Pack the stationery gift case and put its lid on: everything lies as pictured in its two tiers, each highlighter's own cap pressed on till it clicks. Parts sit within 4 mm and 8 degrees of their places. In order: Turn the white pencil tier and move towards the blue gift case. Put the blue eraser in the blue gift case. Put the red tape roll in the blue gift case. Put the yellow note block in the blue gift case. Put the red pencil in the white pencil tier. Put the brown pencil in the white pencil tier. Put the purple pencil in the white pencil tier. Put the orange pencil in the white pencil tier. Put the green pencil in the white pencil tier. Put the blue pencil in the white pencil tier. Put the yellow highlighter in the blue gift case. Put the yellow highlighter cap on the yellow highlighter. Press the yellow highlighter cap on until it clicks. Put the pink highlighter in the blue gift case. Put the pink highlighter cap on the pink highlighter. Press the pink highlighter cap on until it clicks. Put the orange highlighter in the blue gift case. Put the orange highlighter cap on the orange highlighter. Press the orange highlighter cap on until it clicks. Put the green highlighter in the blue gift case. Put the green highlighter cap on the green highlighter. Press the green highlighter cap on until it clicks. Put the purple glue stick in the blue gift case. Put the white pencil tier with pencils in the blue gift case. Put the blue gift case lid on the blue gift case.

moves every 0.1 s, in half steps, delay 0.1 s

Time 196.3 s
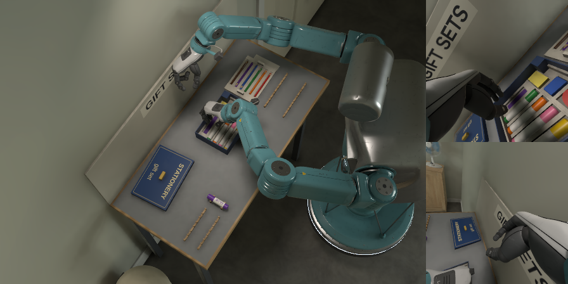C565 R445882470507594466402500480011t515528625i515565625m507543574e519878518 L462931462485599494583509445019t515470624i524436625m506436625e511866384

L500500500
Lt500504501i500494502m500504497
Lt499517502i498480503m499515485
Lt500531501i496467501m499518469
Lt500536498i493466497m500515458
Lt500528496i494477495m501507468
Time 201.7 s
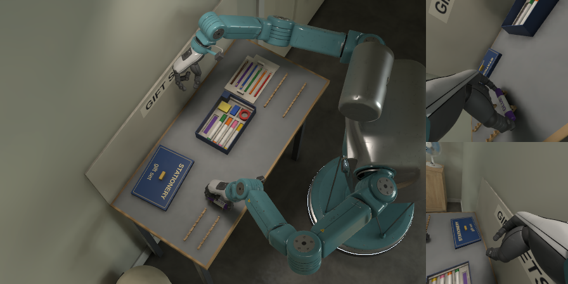C565 R447882470507594466402500480011t515528625i515565625m507543574e519879519 L465942393486597478584500445052t515500624i516410625m506456570e528870332

R554500491 L500456500
R555500490 L500452500m500500497
R549500491 L500458500e507476500
R534500494 L500470500e508478502
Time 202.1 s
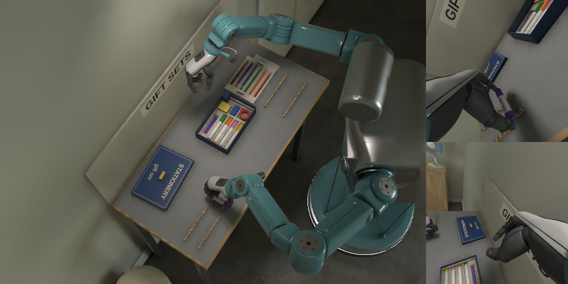C565 R457882468507594466402500480011t515528625i515565625m507543574e520883524 L465934393486597478584500445052t516500624i516410625m506456567e530867331

R515500497 L498486501t499487501m500500497e503490501
hold
hold
Lm500499498
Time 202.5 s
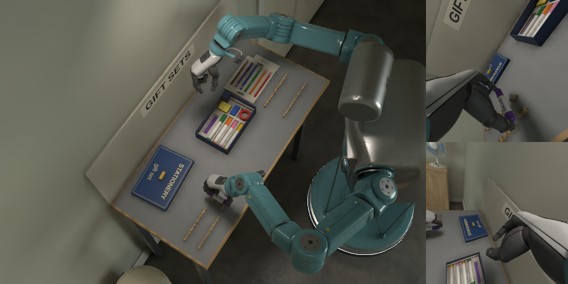C565 R460882467507594466402500480011t515528625i515565625m507543574e521884526 L465931393486597478584500445052t515500624i516410625m506456564e531864331

B500500499
Lt501486500 B499503491
L500500500 B498508475
B497513458
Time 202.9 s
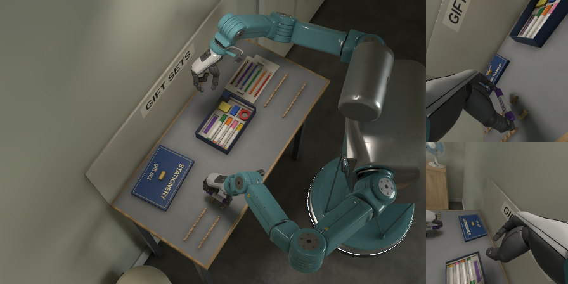C565 R461882469506594466402500482011t515528625i515565625m507543574e522884526 L464931395486597479583500444052t514500624i516410625m506455562e530864332

B496517446
B495520438
B495521436
B496519439
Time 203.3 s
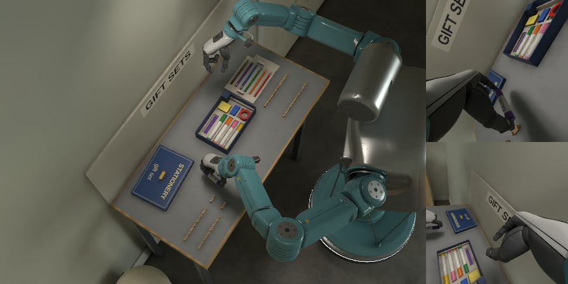C565 R471881490500594465400500501011t515528625i515565625m507543574e543884534 L460931417482597482570500429052t515500624i516410625m506455562e511864342

B496516447
B497512460
B498507477
hold
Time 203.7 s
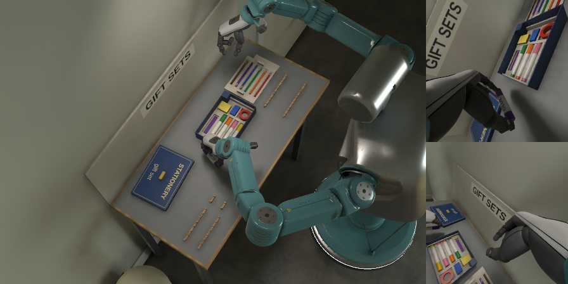C565 R479881502495594466401500514011t515528625i515565625m507543574e555884537 L460931431480597484561500421052t515500624i516410625m506455562e502864350

hold
hold
hold
hold
L500492507500506500500
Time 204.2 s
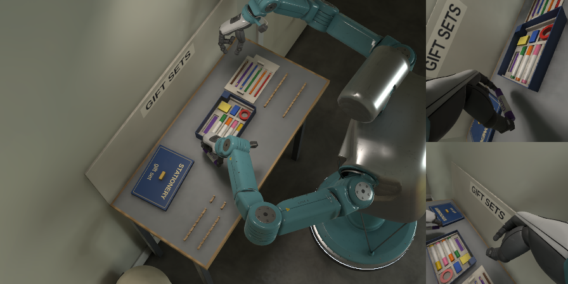C565 R480882503495594466401500514011t515528625i515565625m507543574e557884537 L460931431479597484561500420052t515500624i516410625m506455562e501864351

L499486517500516500500t502487501i500513500
L499486527500526500500
L498492537500536500500
L498498547500546500500
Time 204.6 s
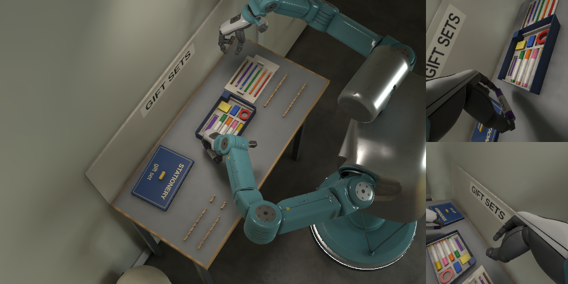C565 R480882503495594466401500514011t515528625i515565625m507543574e557884537 L460929434478597486552500414052t516500624i515410625m506455562e500864352

L499502556500554500500
L499504560500560500500
L498506562500564500500
L496508563501564502500t500486501
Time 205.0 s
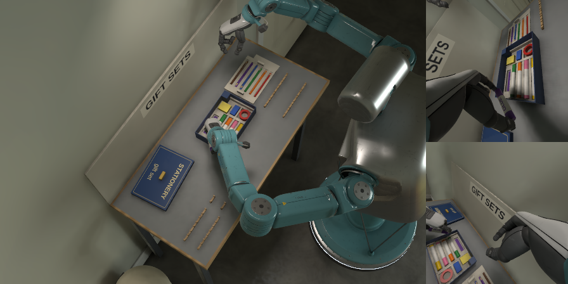C565 R480882503495594466401500514011t515528625i515565625m507543574e557884537 L459929448475597496511499401052t516500624i515410625m506455562e496869361

L496510563501564502500
L495512561500560500500
L497512557500556500500e488540580
L498508547501546502500t499487501e494528571
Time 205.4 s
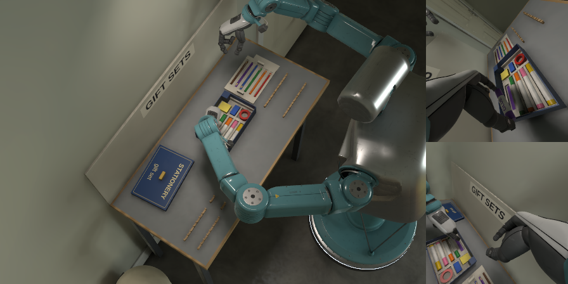C565 R480882503495594466401500514011t515528625i515565625m507543574e557884537 L458931459475597507472500404052t516500625i515410625m506455562e493877371

L499504534501534502500e499520556
L498504518501522502500e500510536
L498504508501512502500e499506520
L499500503
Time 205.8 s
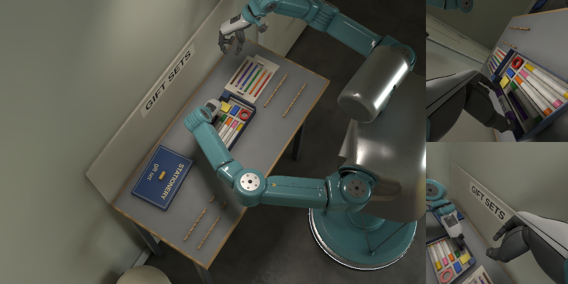C565 R480882503495594466401500514011t515528625i515565625m507543574e557884537 L458933467478597514448500415052t515500625i515410625m506455562e492882383

hold
hold
L500500500
L500502500
L500516500
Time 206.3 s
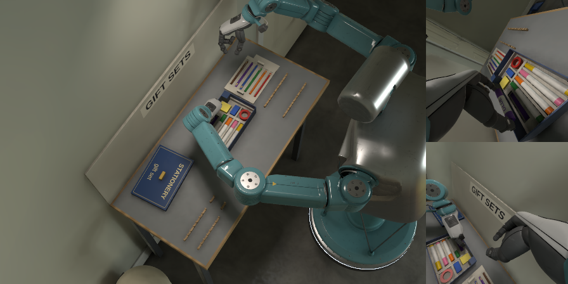C565 R480882503495594466401500514011t515528625i515565625m507543574e557884537 L458933468478596514446500416052t515500625i515410625m506455562e492882384

L501530502499500498500
L499538503
L501536504
L501530502
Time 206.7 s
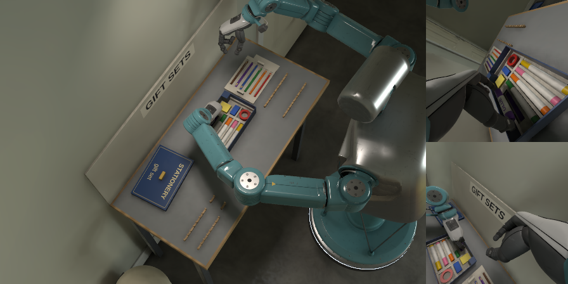C565 R480882503495594466401500514011t515528625i515565625m507543574e557884537 L458940468479597514446500416052t515500625i515410625m506455562e492886385

L502524499
L500518500
L500512500
L500506500
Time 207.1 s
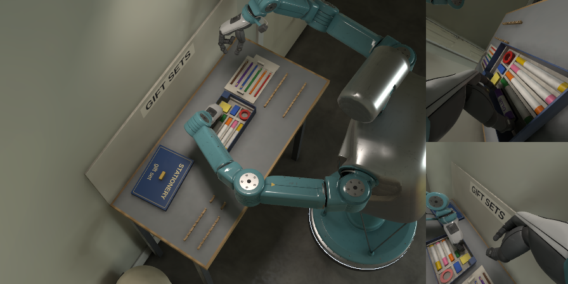C565 R480882503495594466401500514011t515528625i515565625m507543574e557884537 L458944468479597514446500416052t515500625i515410625m506455562e492888385

hold
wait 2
Lt500493501i501506501
Lt500501500i500501500
Li500499500
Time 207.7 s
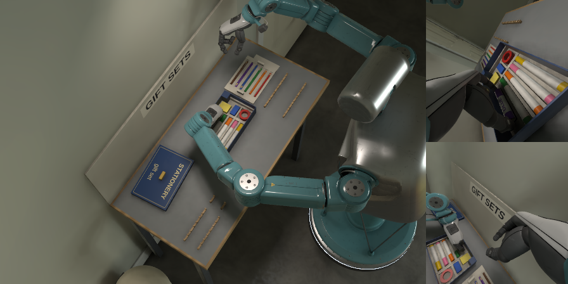C565 R480882503495594466401500514011t515528625i515565625m507543574e557884537 L458944468479597514446500416053t515500625i515409625m506455562e492889385

Lt500502500i500499500
Lt500502500i500498500
Lt500502500i500497500
Lt500505500i500492500m500501504
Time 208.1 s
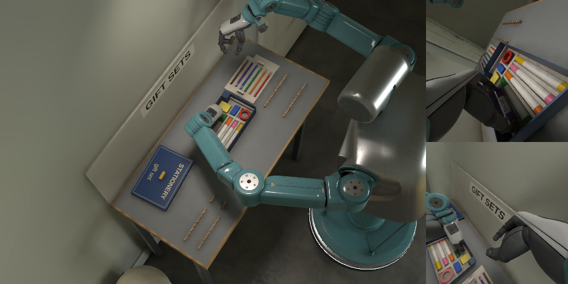C565 R480882503495594466401500514011t515528625i515565625m507543574e557884537 L458944468479597514446500416057t515503625i515408625m506455562e492889385

Lt500504500m500502507
Lt500501500m500502508
Lm500501507
L500494500t500499500m500500505
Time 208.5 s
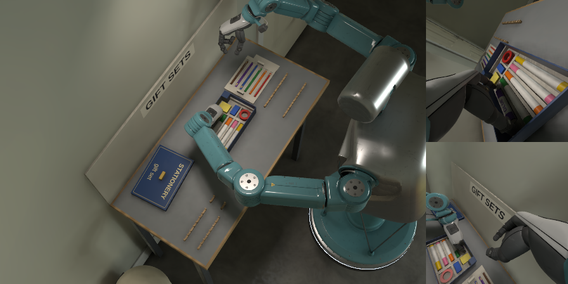C565 R480882503495594466401500514011t515528625i515565625m507543574e557884537 L458944468478597514446500416062t515506625i515400625m506457571e492889385

L500482500m500499503
L500468500m500499502
L500456500e500472500
L500452500e500470500
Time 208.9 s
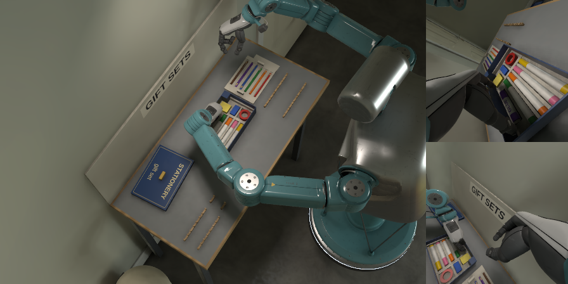C565 R480882503495594466401500514011t515528625i515565625m507543574e557884537 L458939468478597514446500416063t515506625i515400625m506456574e492887385

L501456502e501474502
L501472502
L500488500
hold
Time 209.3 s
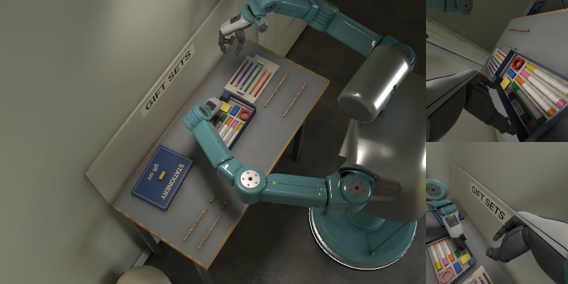C565 R480881503495594466401500514011t515528625i515565625m507543574e557884537 L458932468478597514446500416063t515506625i515400625m506456574e492882385

hold
R506512506500502500500t500495500i500505500 L504498507499492498500t500495500i500507500
R514528514500506500500t500491500i500509500 L512496514497480495500t500490500i500512500
R523546523498510501500 L518492524496470491500t500489500i500512500
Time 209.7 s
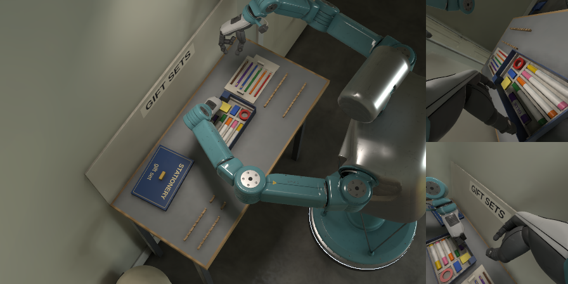C565 R481884504495594466401500516017t515524625i515569626m507543574e558887539 L459931470479597511452500412055t515501625i515407626m506456574e492881385

R529558529498514501500 L525492531495460489500t500490500i500511500
R535576539499516498500 L531492539496448486500t500490500i500512500
R542588544499518498500 L536490543496440483500t500490500i500512500e509450521
R547598548498522501500 L537492545498434479500t500491500i500505500e513442527
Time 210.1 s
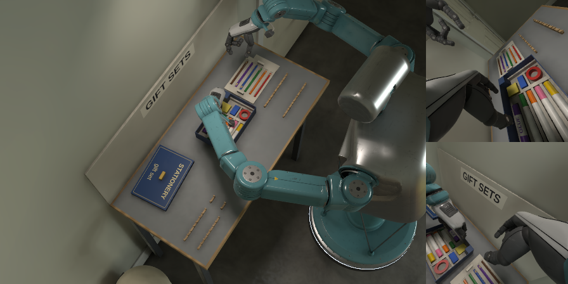C565 R487897510491594466403500525024t515519625i515574626m507543574e565895545 L465930476485599503480500402038t515490625i515419625m506456574e493876386

R548600550498522501500 L538494547500432478500t500497500i500501500e519440536
R548602550497522499500 L538496547503432479500t500499499i500505499m500500499e523442542
R548600550497522499500 L537498545506432479500i500503500m500500501e525450541
R547596548500520500500 L539502544508432480500t500496500m500500501e523464542
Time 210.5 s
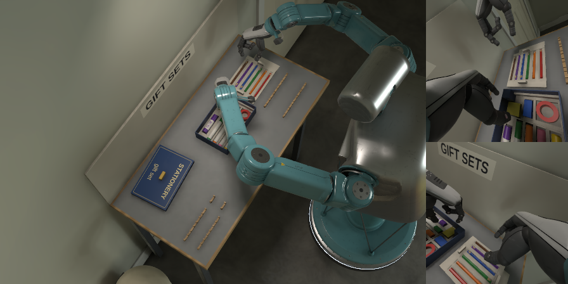C565 R498921522484593466410500543024t515519625i515574626m507543574e587912554 L474929487501600500534500406029t515485624i515426625m506456574e498862396

R542590544500520500500e580530516 L539508544509432482500i500502500m500500501e517484539
R533574536500516500500 L538516542511434483500t501492499i501507499m500500497e510506537
R528554527500512500500 L537522541514438486500t500499500i500501500m500500499e504522536
R516534516 L529536533512450489500t499500500i500498500e501532531
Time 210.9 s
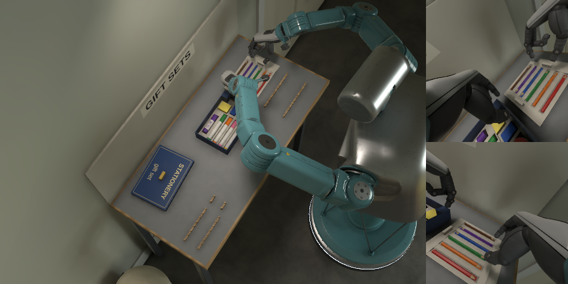C565 R505936529480593468415500552024t515519625i515574626m507543574e598916557 L482931495510599509569500427022t515479624i516429625m506456573e500860402

R508516509500504500500 L520540523510462493500t499502501m500500502e502530528
L511534512507478496500t500501500m500500501
L503522505
hold
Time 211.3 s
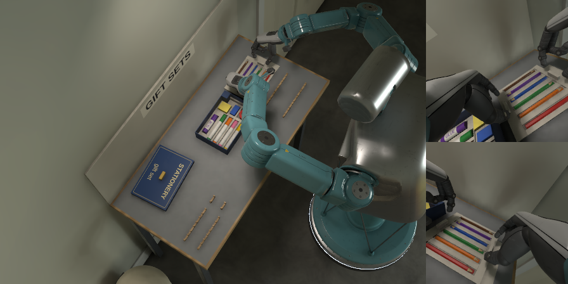C565 R506939531479593469416500555024t515519625i515574626m507543574e603917557 L486938500512598518584500445025t515481624i515426625m506456574e501866408

hold
hold
R498512501 L500514500e496516501
R498524501 L500526500500498500500e491534501
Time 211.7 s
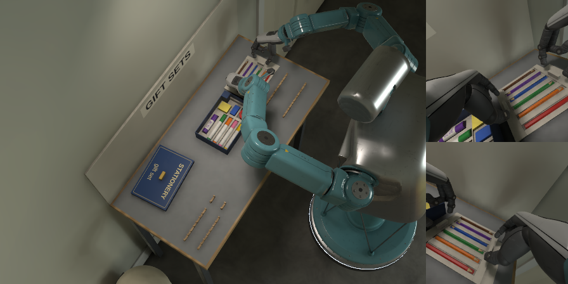C565 R506939531479593469416500555024t515519625i515574626m507543574e603917557 L486939500512598518584500445025t515481624i515426625m506456574e501867408

R498528501 L500528500
R498522501 L500522500
R500514500 L500516500
R500510500 L500510500
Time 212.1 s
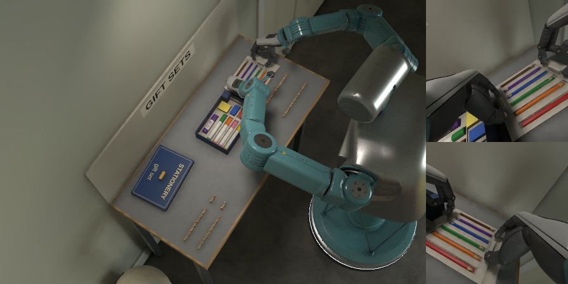C565 R506944531480593469416500555024t515519625i515574626m507543574e604919556 L486944499511598518584500446025t515481624i515426625m506456574e499872408

L500504500
hold
hold
Rt500506500i500497500 Lt500497500i500502500
Rt500508500i500495500 Lt500495500i500504500
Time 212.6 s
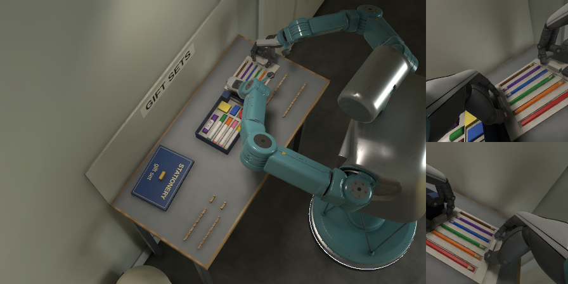C565 R506945531480593469416500555023t515520625i515574626m507543574e604920556 L486945499511598518584500446024t515481624i515426625m506457574e499873408

Ri500495500
Rt500506500i500495500 Lt500496500i500504500
Rt500506500i500494500 Lt500496500i500504500
Rt500505500i500494500
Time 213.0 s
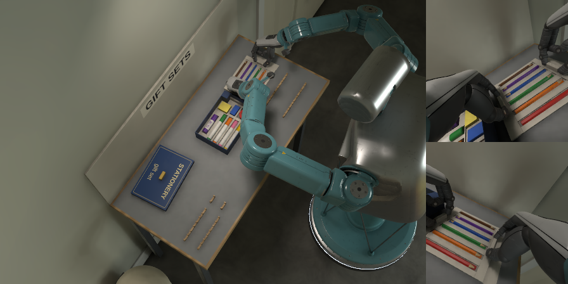C565 R506945531480593469416500555014t515527625i515569626m507543574e604920556 L486945500511598518584500446018t515476624i516430625m506457574e499873408

Rt500504499i500496499 Lt500496500i500504500
Rt501509497i501491497m500500498 Lt500496500
Rt501515495i502485495m500500497 Lt500496500i500499500
Rt501516495m500500497 Lt500496499i500504499
Rt501517495i502484496m500500497 Lt501491497i501511497m500500497
Rm500500497 Lt501486496i502516496
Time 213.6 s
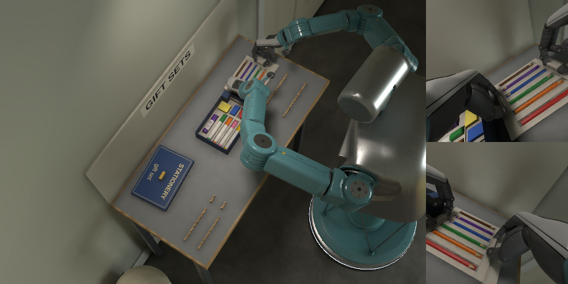C565 R506945531480593469416500555011t515529624i515567625m507543571e604920556 L486945500511598518584500446013t515472624i516432625m506457574e499873408

Rm500500497 Lm500500497
R500494500t502516495m500500497 L500494500t501486496i502515496m500500497
R500488500 L500488500m500500497
R500482500m500500497 L500482500m500500497
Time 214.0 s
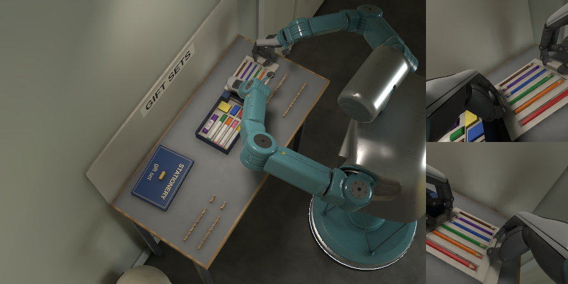C565 R506944531479593469416500555011t515529624i515567626m507543567e604919556 L486944500511598518584500446011t516471624i516434625m506456570e499873408

R499478498 L499478498m500500497
R497466495 L498466494
R494452487i503484495m500501498 L494454487m500500497
R486442471 L486442471
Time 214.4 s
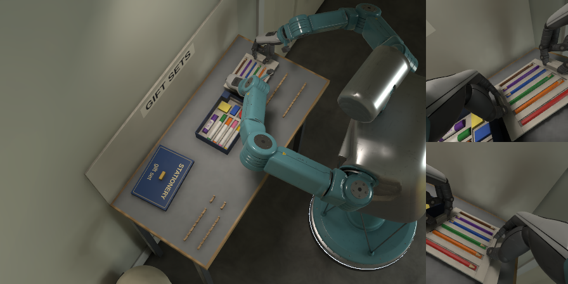C565 R505937530479593469416500555011t515529624i515567626m507544564e601917557 L485937498511598518584500446011t516471624i516434625m506456566e499869406

R476438453 L476438453m500500497e495456448
R466444434 L467446436
R458458422500498500500 L461458423
R455474415 L455472415m500499499
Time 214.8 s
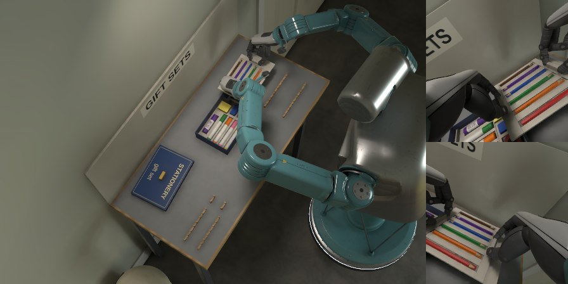C565 R499926518480593469416500554011t515529624i516566625m507544563e585916552 L479926486511598518584500446011t516471624i516434625m506456564e497862392

R453484411 L455484410e493492413
R453494411 L455496410
R453502411498500501500 L455504410497498499500
R454514413e439502447 L455514415
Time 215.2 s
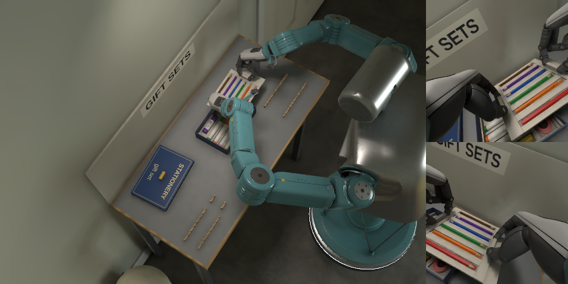C565 R490924501480593469416500554011t515529624i516566625m507544563e573915544 L470924469511598518584500446012t516471624i516434625m506455563e496861378

R459520420 L457520421500500500500
R467522436 L467524436e503516447
R476524453 L478526452
R486520476 L488518474
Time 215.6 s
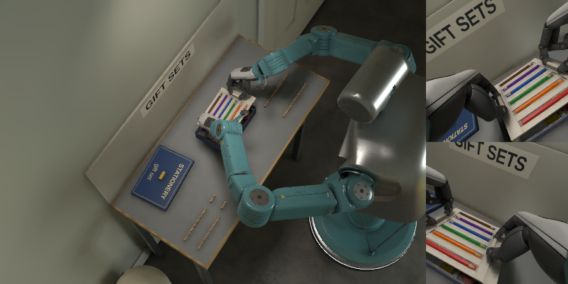C565 R482929485480593468416500554011t515529624i516566625m507544563e560917532 L462929453511598518584500446012t515471624i516434625m506455563e497866362

R495514489 L496512491
L499506498
hold
hold
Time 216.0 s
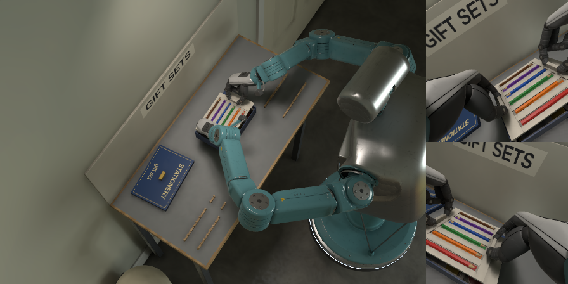C565 R481930483480593468416500554011t515529624i516566625m507544563e560918531 L461931451511598518584500446012t516471624i516434625m506455563e497867361

hold
R503504498506502506500 L500508500506502506500
R506508494512504511500 L502514499511504509500
R506508491514502510500 L504516495513502508500
R503504493511500505500 L504512495512502507500
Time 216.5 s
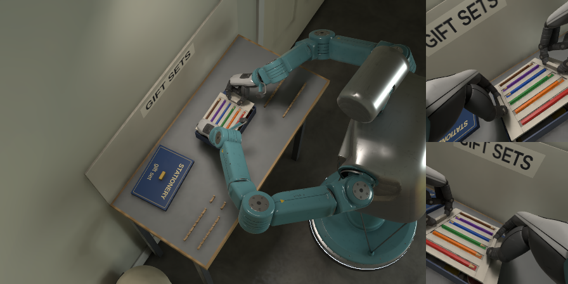C565 R481931483476593472417494555011t515529624i516566625m507544563e561919531 L461932451508597521584505445012t515471624i516434625m506455563e497868359

R503502493 L503506493
R502500492503500501500 L502502492
R502502492 L502502492
R502502492500500500500 L502502492
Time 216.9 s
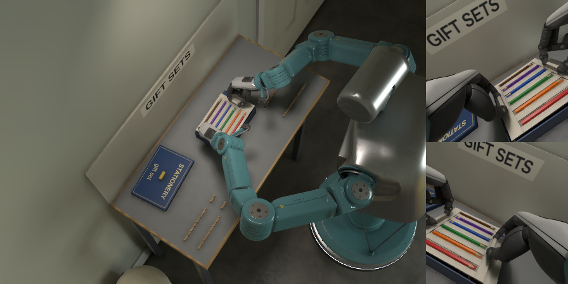C565 R482932482473594477417490555011t515529624i516566625m507544563e560919530 L461934450505596526583510445012t515471624i516434625m506455563e497871355

R501508494496500498500 L501504494496500498500
R499514498491500497500 L500506500492500496500
R499520503488500493500 L498512504488500493500
R498522504488500493500e511506505 L498516504488500493500
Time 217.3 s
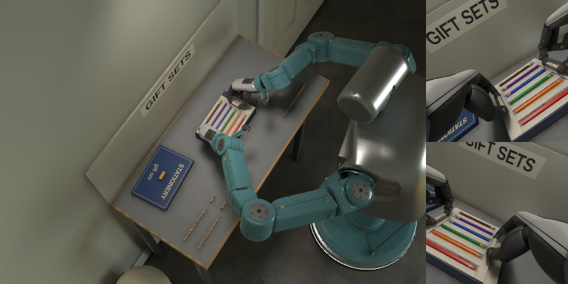C565 R482934480475593473417493555011t515529624i516566625m507544563e561921529 L462935449507597523583507445012t515471624i516434625m506455563e497870357

R498520504492500496500e509504503 L499516503492500496500
R499516503e508504502 L499514503
R500514500 L501514502
R498512501 L499510503
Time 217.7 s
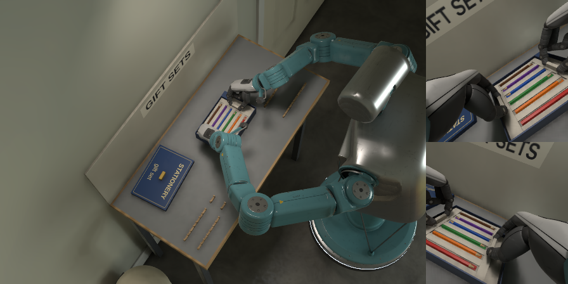C565 R482937481477592469417498555011t515529624i516567625m507544563e562922530 L461938449510598518583502445012t516471624i516434625m506455563e496870359

L500506500
R500502500
L500500500
hold
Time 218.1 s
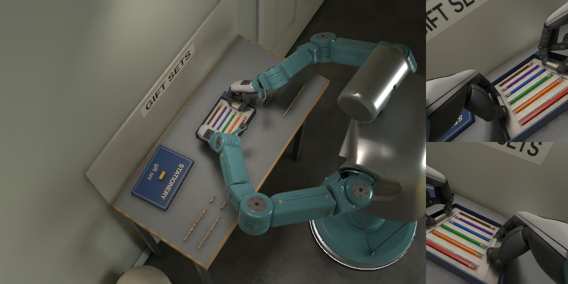C565 R482939481477592469417498556011t515529624i516567625m507544563e563922530 L461939449510598518583502445012t516471624i516434625m506455563e496871360

hold
Rt501508498i501492498 Lt500493498i501508498
Rt499500500i500499500 Lt501500500i500501500
Rt500499500i500501500 Lt500501500i500499500
Rt500499500i500502500 Lt500501500i500498500
Rt500498500i500502500 Lt500502500i500498500
Rt500497500i500502500 Lt500502500i500497500
Rt500494500i500504500m500499504 Lt500503500i500497500
Ri500502500m500499507 Lt500504500i500498500m500501503
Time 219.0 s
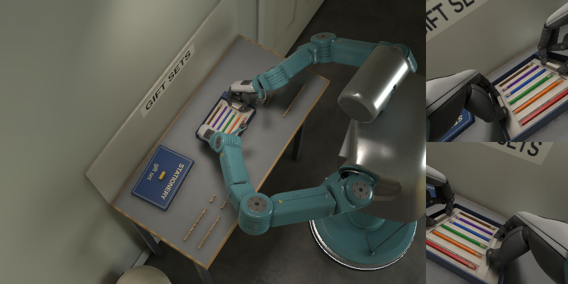C565 R482939481477592469417498556018t515525624i515571626m507544564e563922530 L461939449510598518583502445018t515475624i515430625m506455563e496871360

Rm500499507 Li500499500m500501506
Rm499500506 Li500499500
R500492500m499500504 L500492500m500500506
R500476500m500500503 L500476500m500500506
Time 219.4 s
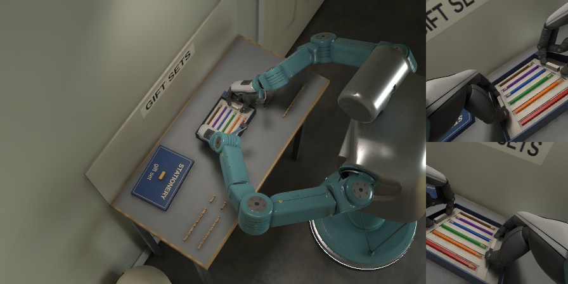C565 R482939481477592469417498556021t515521624i515572626m506543572e563922530 L461939449510598518583502445021t515478624i515428625m506457569e496871360

R500464500 L500464500e506476498
R500458500 L500458500
R500466500 L500466500
L500482500m500500501
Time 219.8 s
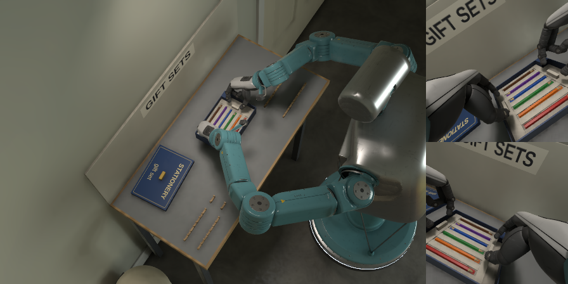C565 R482931481477592469417498556021t515521624i516572626m507543574e560919530 L461931449510598518583502445021t515478624i515428625m506457574e497866359

R500496500 L500496500
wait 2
Lt500502501i500498501m500500501
Lt500509502i501490502m499499512
Lt500520502i504479502m498487534
